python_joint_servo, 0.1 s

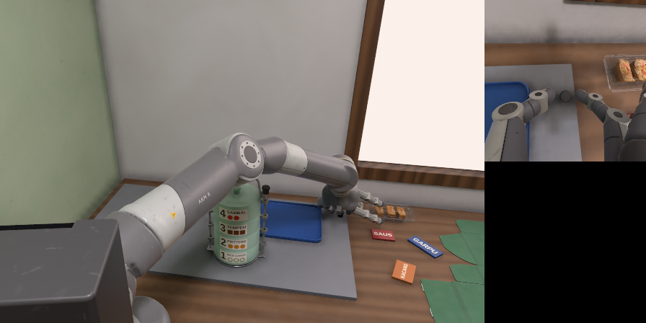R joints 34 78 -35 46 61 43 15, 718 -624 40, 52 -28 -81, -37 -93 8, 34, tips 0 -30 176, 30 125 157, 0 28 178, -30 125 157. Torso joints 737. Base. Camera -344 -183 777, 89 -9 -45, -9 -100 1
arm.servo_j([0.594, 1.365, -0.618, 0.804, 1.065, 0.756, 0.270])
arm.gripper.move(0.034)
arm.move_thumb(0.000, -0.030, 0.176)
arm.move_index(0.030, 0.125, 0.157)
arm.move_middle(0.000, 0.028, 0.178)
arm.move_ring(-0.030, 0.125, 0.157)
torso.move(0.737)
base.move(0.000, 0.000, 0.000)

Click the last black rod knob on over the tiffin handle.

arm.servo_j([0.598, 1.372, -0.612, 0.800, 1.070, 0.748, 0.267])
arm.move_thumb(0.000, -0.029, 0.176)
arm.move_middle(0.000, 0.027, 0.178)
arm.move_ring(-0.030, 0.124, 0.157)
